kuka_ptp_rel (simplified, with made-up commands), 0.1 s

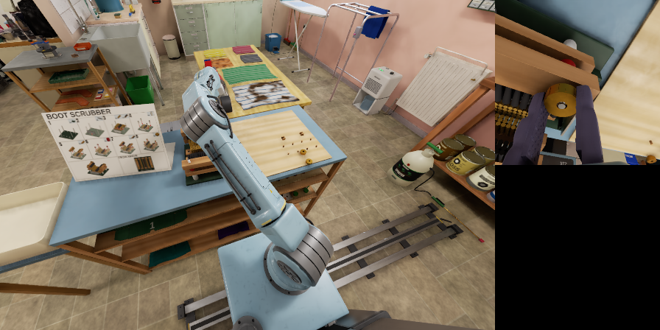R joints -29 59 -50 61 15 91 105, 708 90 146, 0 0 -100, 55 -83 0, 27. Torso joints 483. Base. Head -19 52. Camera 12 161 665, 59 -20 -78, -32 -95 0

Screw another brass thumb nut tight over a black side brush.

PTP_REL {A1 -1.30, A2 0.76, A3 -3.22, A4 1.12, A5 2.21, A6 1.03, A7 10.43}
GRIP(0.2)
